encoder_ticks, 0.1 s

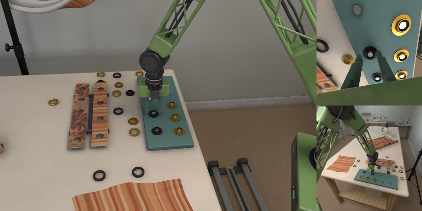R joints 2 35 119 0 26 61, 735 -19 37, 0 0 -100, -89 -46 0, 38. Torso joints 666. Base. Camera 436 830 784, 24 -74 -62, -94 -34 4
2066,2447,3405,2045,2338,2742,38,666,0,0,2048

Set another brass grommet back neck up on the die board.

2050,2448,3371,2046,2373,2758,38,666,0,0,2048
